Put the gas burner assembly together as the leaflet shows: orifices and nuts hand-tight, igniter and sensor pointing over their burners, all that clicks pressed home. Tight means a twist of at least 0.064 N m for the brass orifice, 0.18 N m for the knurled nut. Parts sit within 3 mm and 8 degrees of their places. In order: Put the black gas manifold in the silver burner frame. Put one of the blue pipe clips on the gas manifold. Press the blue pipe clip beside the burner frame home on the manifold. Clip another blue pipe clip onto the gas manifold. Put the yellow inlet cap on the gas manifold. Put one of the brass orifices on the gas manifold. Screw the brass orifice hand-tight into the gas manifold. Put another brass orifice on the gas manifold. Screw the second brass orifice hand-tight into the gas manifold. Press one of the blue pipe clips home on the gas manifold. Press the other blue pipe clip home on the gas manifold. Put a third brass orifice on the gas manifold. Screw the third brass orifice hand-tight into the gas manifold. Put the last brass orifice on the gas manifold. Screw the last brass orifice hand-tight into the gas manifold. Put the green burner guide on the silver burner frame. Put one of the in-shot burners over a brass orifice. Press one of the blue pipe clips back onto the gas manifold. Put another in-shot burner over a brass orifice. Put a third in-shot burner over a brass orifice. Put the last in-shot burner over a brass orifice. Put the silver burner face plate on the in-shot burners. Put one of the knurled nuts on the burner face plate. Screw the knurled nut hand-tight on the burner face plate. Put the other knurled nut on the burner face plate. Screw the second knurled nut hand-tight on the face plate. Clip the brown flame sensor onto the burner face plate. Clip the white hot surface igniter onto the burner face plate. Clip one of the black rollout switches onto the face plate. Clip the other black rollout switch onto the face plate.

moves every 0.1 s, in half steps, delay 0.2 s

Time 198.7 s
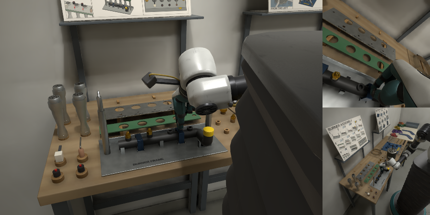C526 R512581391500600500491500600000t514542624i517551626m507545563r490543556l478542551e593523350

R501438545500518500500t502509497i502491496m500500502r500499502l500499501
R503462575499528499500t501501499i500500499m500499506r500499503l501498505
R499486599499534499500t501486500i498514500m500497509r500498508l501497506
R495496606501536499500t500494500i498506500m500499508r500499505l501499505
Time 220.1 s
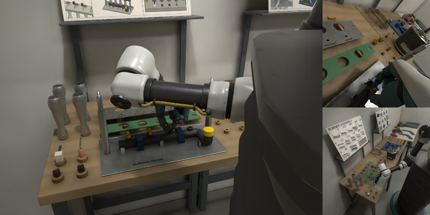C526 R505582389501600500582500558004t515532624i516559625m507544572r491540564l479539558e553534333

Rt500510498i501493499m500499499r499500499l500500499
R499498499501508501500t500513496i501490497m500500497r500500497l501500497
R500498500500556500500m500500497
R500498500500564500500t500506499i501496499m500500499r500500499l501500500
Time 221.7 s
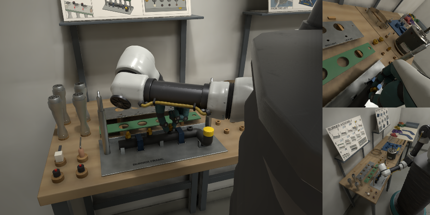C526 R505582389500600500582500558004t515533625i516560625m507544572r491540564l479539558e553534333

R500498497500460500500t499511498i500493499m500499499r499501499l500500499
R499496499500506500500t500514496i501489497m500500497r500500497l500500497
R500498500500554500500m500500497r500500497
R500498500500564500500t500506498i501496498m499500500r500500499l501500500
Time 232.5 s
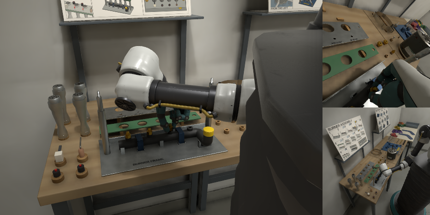C526 R505582389500600500579500561002t515534624i516558625m506544571r490540563l479539557e555535332

Rl500500501
hold
hold
R499498499500464500500i500501500
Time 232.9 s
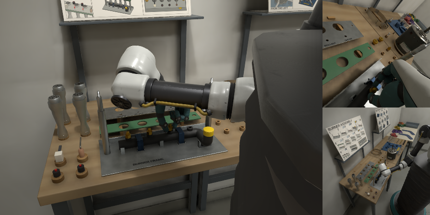C526 R505582388501600500582500558006t516531624i516560625m506544573r490540565l479539558e553534333

R499498499500432500500t499504500i500499501m500500501r500500501l500500501
R501498496500442500500t499504499i500499500
R500496497500482500500t500508498i501494498m500500498r500501498l500500498
R500498497500534500500t500511497i501491497m500500497r500500497l501500497
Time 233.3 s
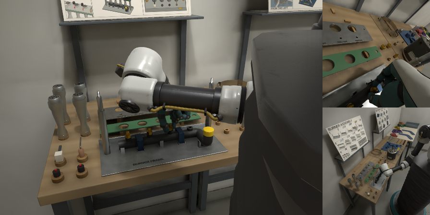C526 R505582389501600500563500577005t516532624i516560625m506544574r490540565l478539559e558535331

R500498500500566500500t500507498i501494498m500500498r500500498l501500499
R500496500500554500500t500502500i500499500m500500501r500500501l500500501
R500496500500518500500t501498500i500503500m500500502r500500502
R501496499500466500500t502498500r500500502l500500502
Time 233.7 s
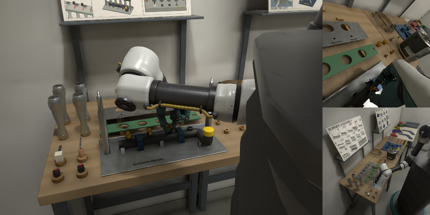C526 R505582388500600500579500561003t515533624i516559624m506544571r490540563l479539557e555535332

R500496497500434500500t500502500i499501501m500500502r500500502
R501496496500444500500t500507499i500496500m500499500r499500500l501500500
R500496497500482500500t500511497i501491497m500500497r500500497l501500497
R500498500500534500500t500511497i502491497m500500497
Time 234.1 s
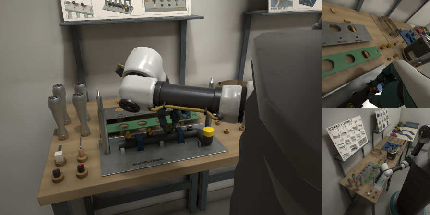C526 R505582388500600499563500577005t516532624i516561625m506544574r490540566l479539559e558535331

R500498500501566499500t500508498i501494498m500500498l500500499
R499496499501554499500t500502500i500499500m500499501r500500501l500500501
R500496497501518499500t501498500i499502500m500500502r500500502l500500502
R501496499500466500500t502497500i499504500
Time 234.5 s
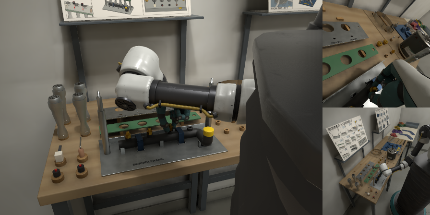C526 R505582388500600499575500566002t515534624i517558625m507544571r490540563l479539557e555535332

R501498499500434500500t500503499i500501500m500500502r500500502l500500502
R501498499500446500500t500508498i501495499m499500500r499500500l500501500
R500498497501482501500t500512497i501490498m500500497r500500497l500500497
R500498497501534501500t500512497i501491498l501500497
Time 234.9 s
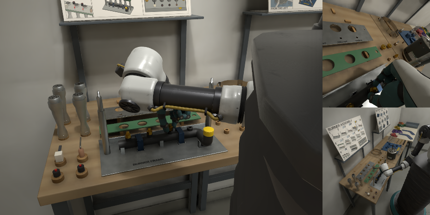C526 R505582389501600500563500578005t516532624i516561625m507544574r490540565l479539559e558535331

R501498499500566500500t500509498i501493498r500500499l501500499
R500496500499556499500t500503499i501498499m500500501r500500501l500500501
R500496500499518499500t501498500i500502500m499500502r500500502
R500496497500466500500l500500501
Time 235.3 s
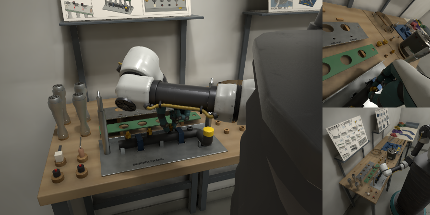C526 R505582388500600500579500561002t516534624i516558625m507544571r490540563l479539557e556535332

R500496497501434501500t500502500m500500502r500500502l500500502
R501498496500444500500t499507498i500496499m501500500r500500501l500500501
R501498499500482500500t500511497i501492498m500500497r500500498l500501498
R499498499500534500500t500512496i501491497l501501497
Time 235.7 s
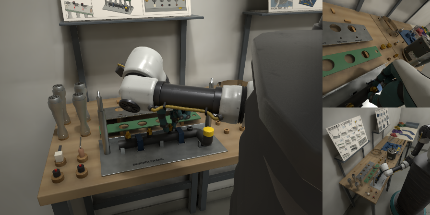C526 R505582388500600500564500577005t516532624i516560625m506544573r490540565l479539559e558535331

R500498500501566499500t499509498i501494498m500500498l501500499
R499496499501554499500t500503499i500499499m500500501r500500501l500499501
R500496500501518499500t502498500i500502500m500500502r500500502
R501496499500466500500t502498500i499503500m500500502l500500502
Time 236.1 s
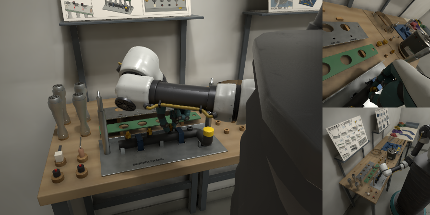C526 R505582388500600500576500566002t515534624i516558624m506544570r490540563l479540556e555535332

R501496499499434501500t500502500i499502501m500500503r500500502l500500502
R501496496500444500500t499507499i500497500m500500501r500501500l500500501
R500498497500482500500t500511497i501492498m500500497r500500497l500500497
R499500499500534500500t499512496i501492497l501501497
